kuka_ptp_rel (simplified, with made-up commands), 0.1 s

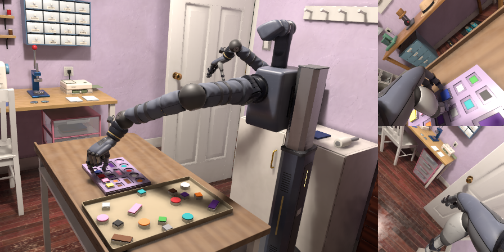R joints 84 44 -55 111 -117 102 -124, 540 -184 313, 0 0 -100, 100 0 0, 96, tips 15 -12 123, 21 106 124, 4 106 125, -13 107 122, -28 104 102. L joints 44 94 -72 82 55 -54 88, 374 736 39, 0 0 -100, -21 -98 0, 18, tips 15 -23 124, 15 -69 125, 7 -44 63, -10 -42 56, -22 -41 51. Torso joints 664. Camera -648 1389 616, 63 -72 -30, -74 -67 8

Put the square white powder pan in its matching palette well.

L: PTP_REL {A1 0.24, A2 0.91, A3 0.48, A4 0.57, A5 0.65, A6 -0.44, A7 -0.80}
L: GRIP(19.7)
L: SET_little({little_x -1.1, little_y -0.8, little_z -0.8})
